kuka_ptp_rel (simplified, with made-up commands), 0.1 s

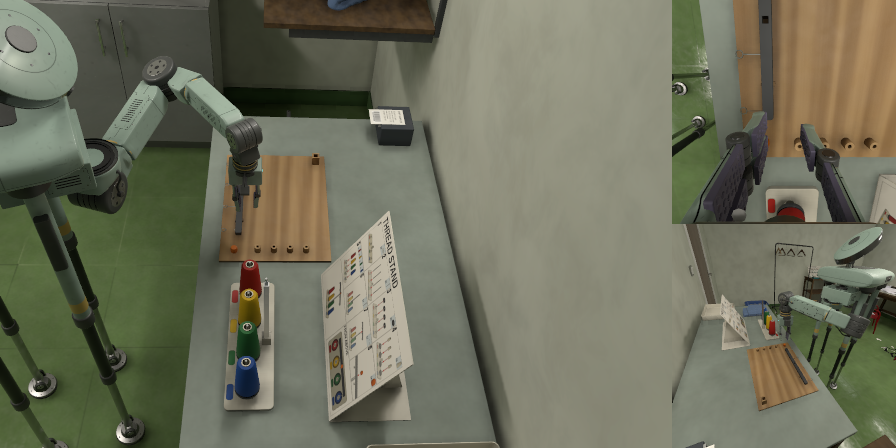R joints -52 104 72 126 70 99 34, 583 -77 938, 3 6 -100, 94 -35 0, 34. Torso joints 615. Base. Camera 230 -1210 2187, 33 58 -74, 91 -41 8

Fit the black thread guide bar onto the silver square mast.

PTP_REL {A1 -3.31, A2 -1.66, A3 0.65, A4 0.39, A5 1.49, A6 -0.01, A7 3.26}
